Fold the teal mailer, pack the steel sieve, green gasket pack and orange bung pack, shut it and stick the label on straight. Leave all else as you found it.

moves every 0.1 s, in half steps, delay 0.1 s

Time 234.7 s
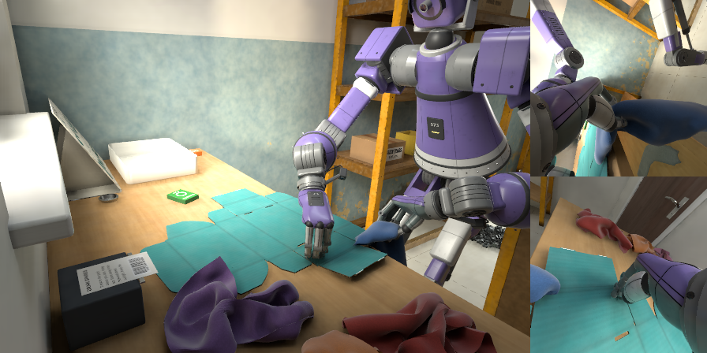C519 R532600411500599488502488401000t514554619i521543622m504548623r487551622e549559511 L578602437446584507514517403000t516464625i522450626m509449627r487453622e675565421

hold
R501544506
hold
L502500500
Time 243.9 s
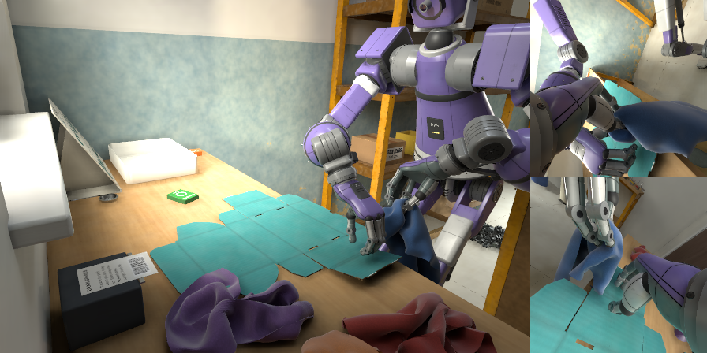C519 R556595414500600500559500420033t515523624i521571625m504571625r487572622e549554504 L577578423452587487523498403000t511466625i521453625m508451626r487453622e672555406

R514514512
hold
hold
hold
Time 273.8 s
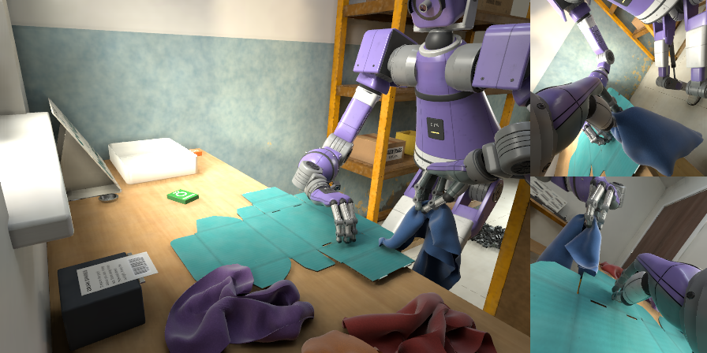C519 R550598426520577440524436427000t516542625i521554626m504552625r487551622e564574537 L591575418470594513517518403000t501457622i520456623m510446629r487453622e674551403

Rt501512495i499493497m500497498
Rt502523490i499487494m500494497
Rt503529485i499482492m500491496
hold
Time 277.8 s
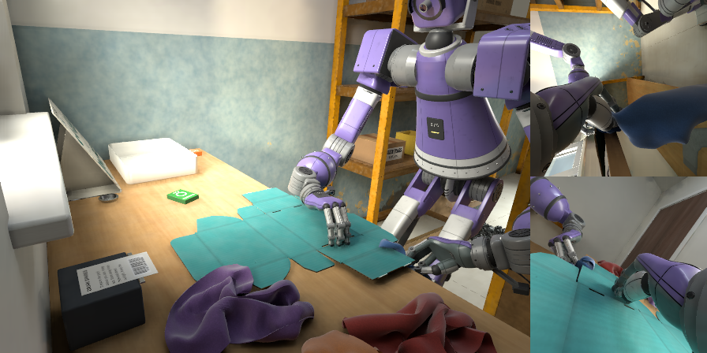C519 R547601427520575437523434429000t515552622i522558627m504553624r487547622e565574536 L584612411417556494507500400000t501457622i520457623m510446629r487453622e680568430

R506534497
hold
hold
hold
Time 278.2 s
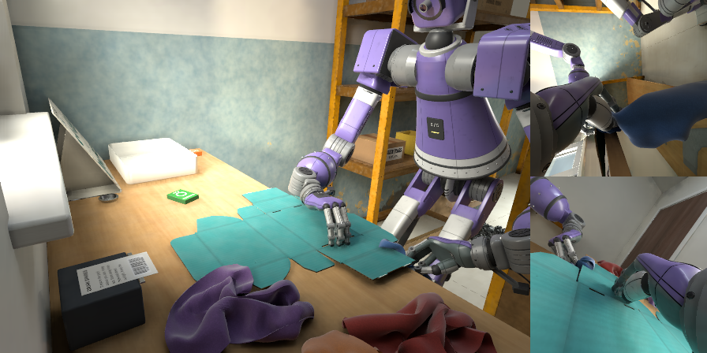C519 R547601427520575437523434429000t515552621i522558627m504553624r487547622e565574536 L584612411417556494507500400000t501457622i520457623m510446629r487453622e680568430

hold
L497488496
L495474495
L493468495
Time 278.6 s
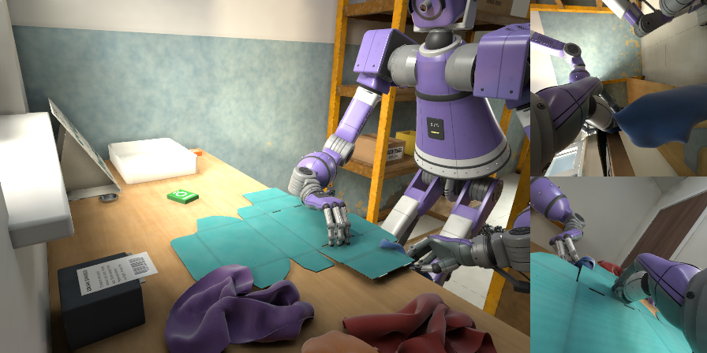C519 R547601427520575437523434429000t515552621i522558627m504553624r487547622e565574536 L584610411418556494507500400000t501457622i520457623m510446629r487453622e681568429

L493468495500502502500
L491466491500506502500
L488468490500508498500
L480464489499514494500
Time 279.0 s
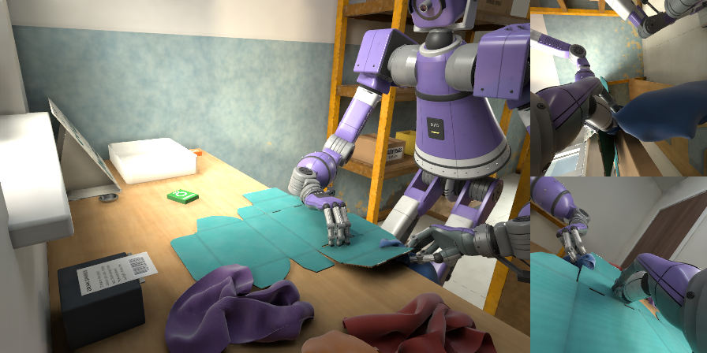C519 R547601427520575437523434429000t515552621i522558627m504553624r487547622e565574536 L583603410418557498503500400000t501457621i520457623m510445629r487453622e681566426

L476466489501516492500
L480478489501510496500
R504534499 L489492494502504498500
hold
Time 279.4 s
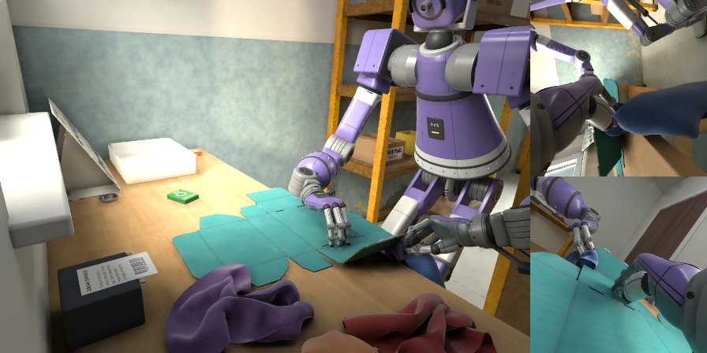C519 R547601426519575436523434429000t515552621i522558627m504553625r487547622e565574536 L581598409420560504495500400000t501456621i520457623m510445629r487453622e676564420

hold
R504536499
hold
R504536501508498499500
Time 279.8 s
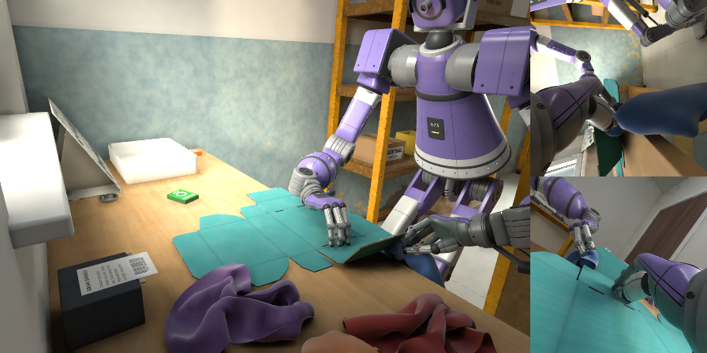C519 R547601426519575436524434429000t515552621i522558627m504553625r487547622e565574536 L580598409420560504495500400000t501456621i520457623m510445629r487453622e676564419

hold
hold
hold
hold
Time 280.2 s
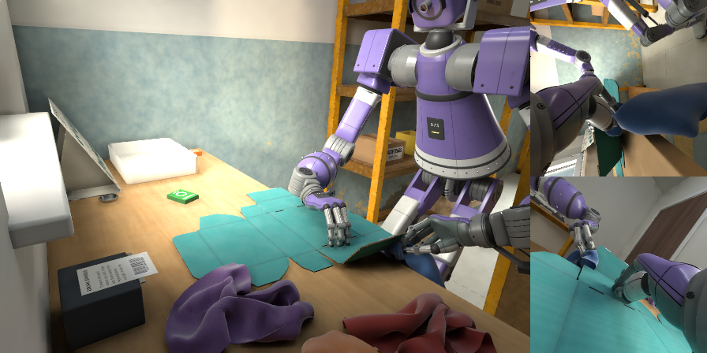C519 R547601426519575437524434429000t515552621i522558627m504554625r487547622e565574536 L580598409420560504495500400000t501456621i520457623m510445629r487453622e676564419

hold
L488488500499514496500
L480476503498528490500
L479476505498532486500
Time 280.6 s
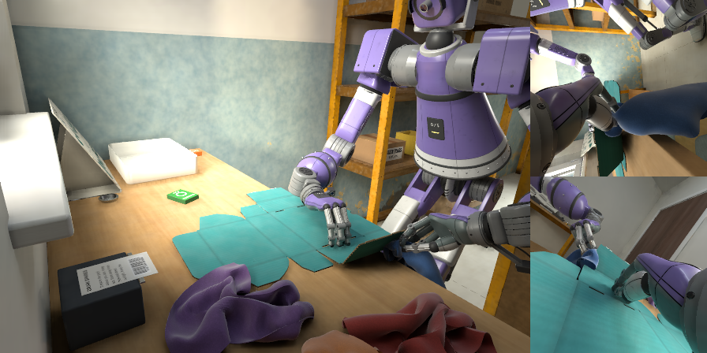C519 R547601426519575437524434429000t515552621i522558627m504554625r487547622e565574536 L579596410423563512485500401000t501456621i520457623m510445629r487453622e672563415

L477478510498528484500
L476482516497522482500
L477486520495518483500
L475492524496518484500
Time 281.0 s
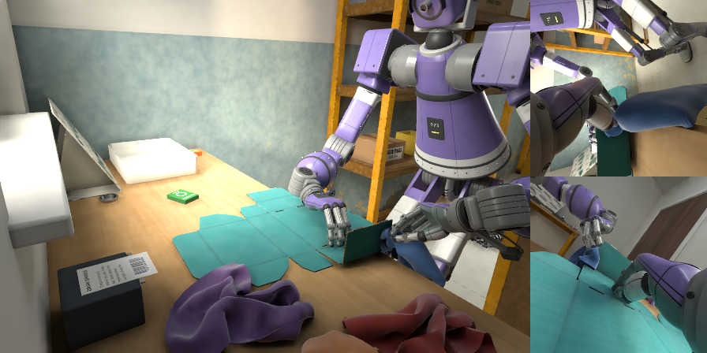C519 R547601426519575437524434429000t515552621i522558627m504554625r487547622e565574536 L575592413434572522468500405000t501456621i520457623m510445629r487453622e662560408

L476498526496516486500
L474502526496514488500
L477506524497514490500
L484506517
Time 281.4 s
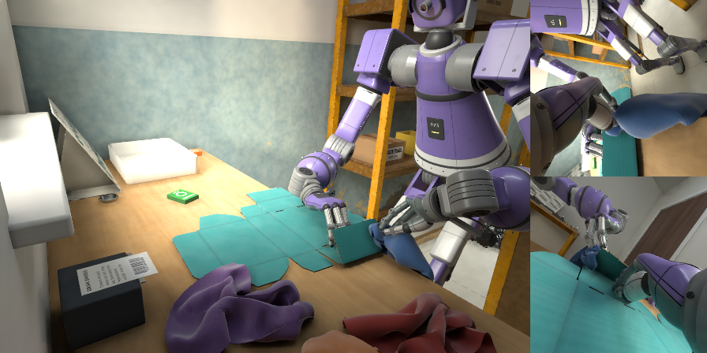C519 R547601426519575437524434429000t515552621i522558627m504554625r487547622e565574536 L571592418443578526458500409000t501456621i520457623m510445629r487453622e653560407

L493506507500504498500
hold
hold
hold
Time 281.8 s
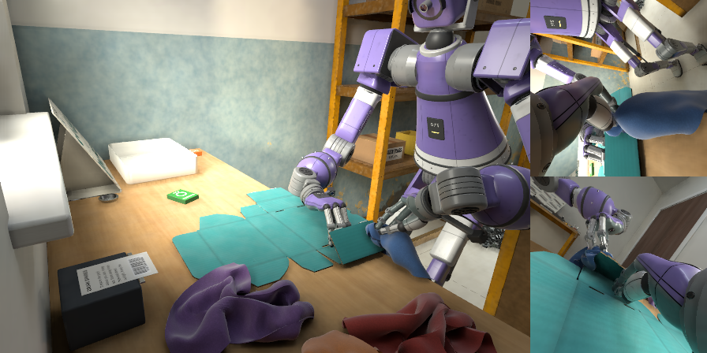C519 R547601426519575437524434429000t515552621i522558627m504554625r487547622e565574536 L571592419444579526457499410000t501456621i520457623m510445629r487453622e652560407

hold
hold
hold
hold
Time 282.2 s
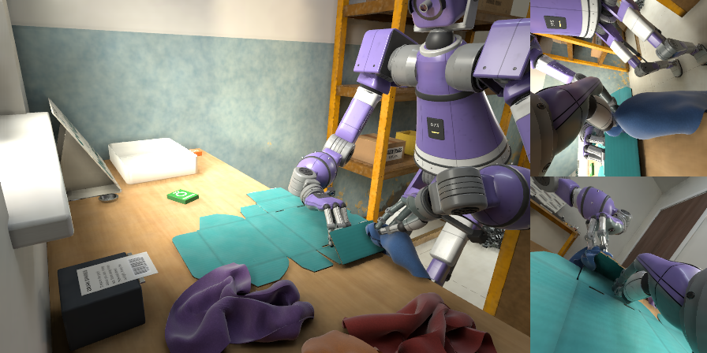C519 R547601426519575437524434429000t515552621i522558627m504554625r487547622e565574536 L571592419444579526457499410000t501456621i520457623m510445629r487453622e652560407

hold
hold
hold
L513498492502498498500
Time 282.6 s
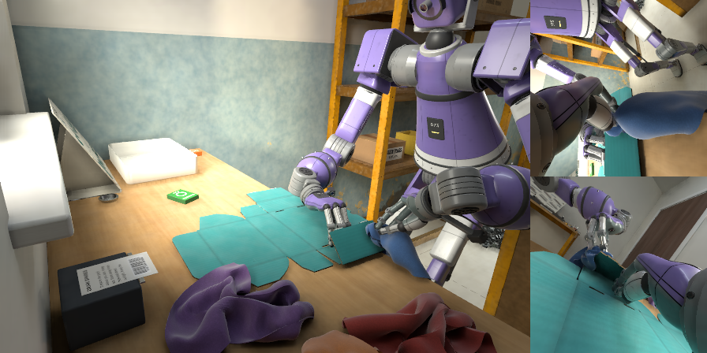C519 R547601426519575437524434429000t515552621i522558627m504554625r487547622e565574536 L571592419444579526457499410000t501456621i520457623m510445629r487453622e652560407

L530494483502492498500
L544496485500486498500
L549504492499480496500
L555510504499472492500
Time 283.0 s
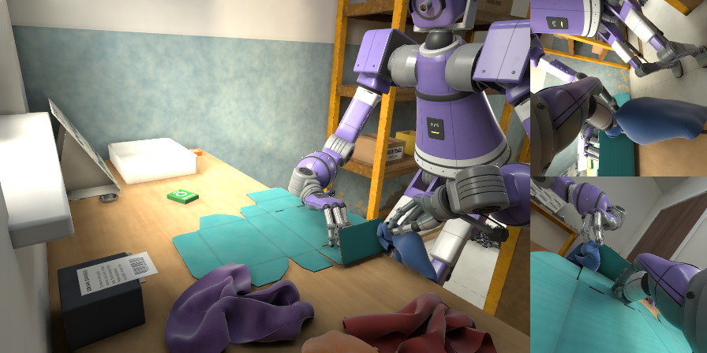C519 R547601426519575437524434429000t515552621i522558627m504554625r487547622e565574536 L580591417443580520466500406000t501456621i520457623m510445629r487453622e663559407

L561516515498466488500
L562524521498466488500
L560530523498466488500
L559538527500464490500e583494552
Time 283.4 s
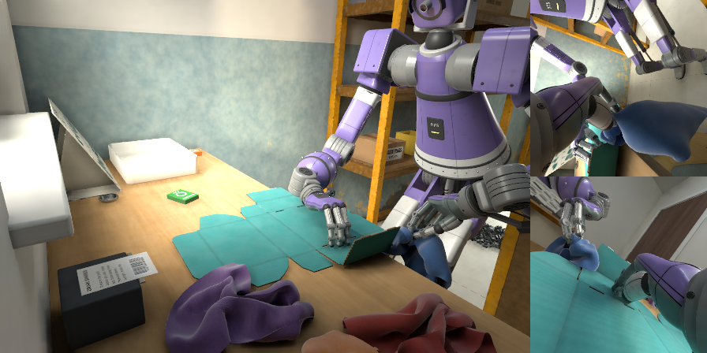C519 R547601426519575437524434429000t515552621i522558627m504554625r487547622e565574536 L593596421447584505491500400000t500456621i520457623m510445629r487453622e682556413

L553542528501466492500
L531528518501480494500
L509510505
L500504498
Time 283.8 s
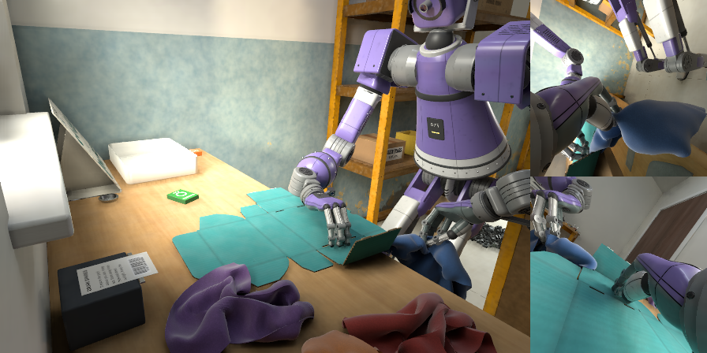C519 R547601426519575437524434429000t515552621i522558627m504554625r487547622e565574536 L600602424450587497507501400000t500455621i520457623m510445629r487453622e692556421

L500502498500500500500
hold
hold
hold
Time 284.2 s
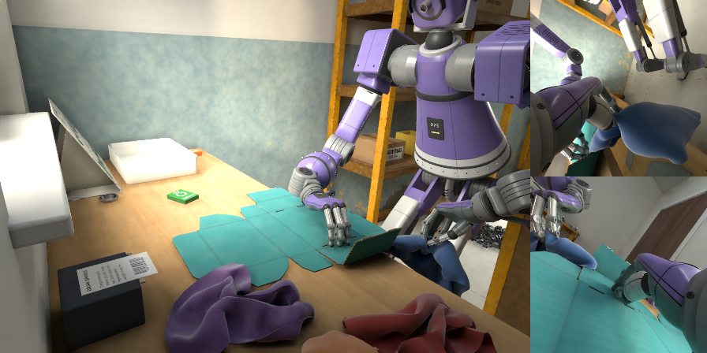C519 R547601426519575437524434429000t515552621i522558627m504554625r487548622e565574536 L601602424450587497507500400000t500455621i520457623m510445629r487453622e693555421

L498502498
hold
L495504497
hold
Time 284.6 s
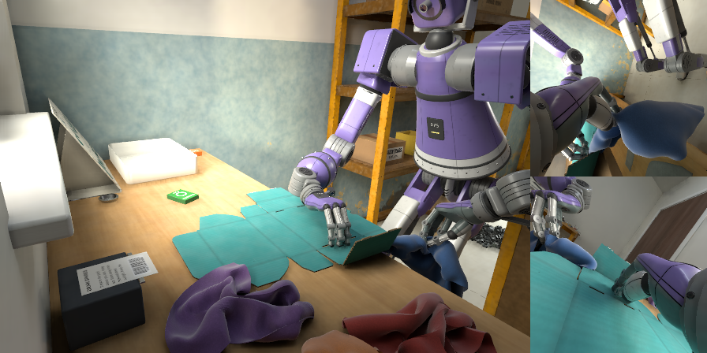C519 R547601426519575437524434429000t515552621i522558627m504554625r487548622e565574536 L600602424450587497507500400000t500455621i520457623m510445629r487453622e692556421

hold
hold
hold
hold
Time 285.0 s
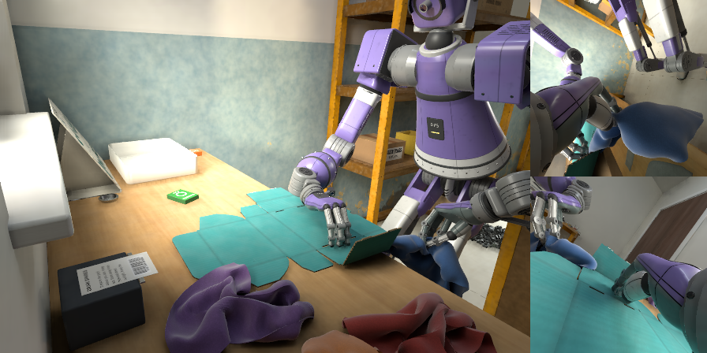C519 R547601426519575437524434429000t515552621i522558627m504554625r487548622e565574536 L600602424450587497507500400000t500455621i520457623m510445629r487453622e692556421

hold
hold
hold
hold
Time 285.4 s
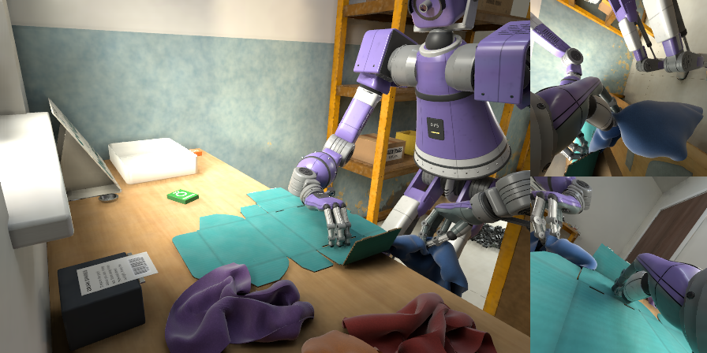C519 R547601426519575437524434429000t515552621i522558627m504554625r487548622e565574536 L600602424450587497507500400000t500455621i520457623m510445629r487453622e692556421

hold
hold
L524496482500506500500
L546492469500510500500
